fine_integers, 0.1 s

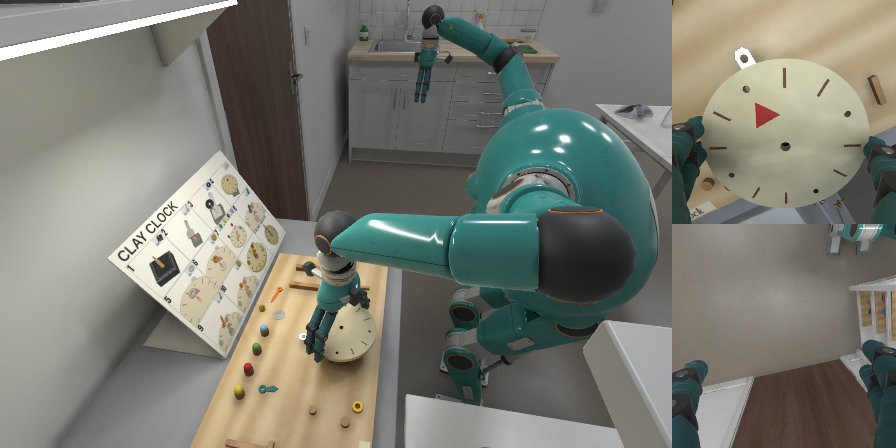R 386 -471 263, 0 0 -100, 0 100 0, 126, tips 0 -75 146, 12 74 147, -12 74 147. L 362 463 80, 0 0 -100, -37 -93 0, 126, tips 0 76 145, 12 -71 146, -12 -72 146. Base. Camera 208 841 645, 30 -73 -61, -93 -36 -3
38636,-47091,26279,20,31412,1,12610,0,-7488,14559,1152,7362,14674,-1151,7362,14674,36206,46342,8030,30826,-5994,-28,12610,0,7561,14483,1152,-7076,14633,-1151,-7152,14635,0,0,0

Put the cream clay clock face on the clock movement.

38634,-47108,26286,24,31413,-9,12610,0,-7487,14560,1151,7360,14675,-1151,7360,14675,36161,46409,7978,30814,-6098,-160,11507,0,4892,15162,1152,-5083,15053,-1152,-5045,15099,-14,-4,1
